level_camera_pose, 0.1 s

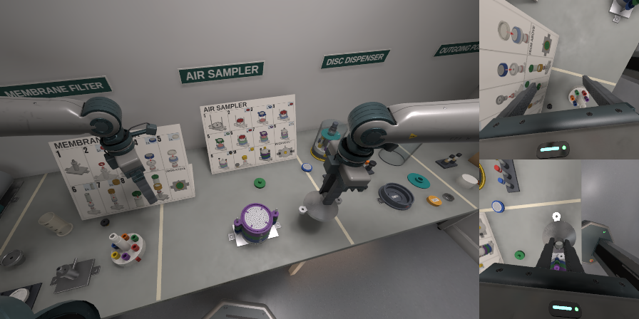R 257 484 307, 0 100 0, 0 0 -100, 25. L -303 499 355, 0 100 0, 61 0 -80, 120. Base. Camera 676, 0 73 69, 100 0 0
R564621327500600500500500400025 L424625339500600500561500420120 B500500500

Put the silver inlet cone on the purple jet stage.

R546615324500600500500500400013
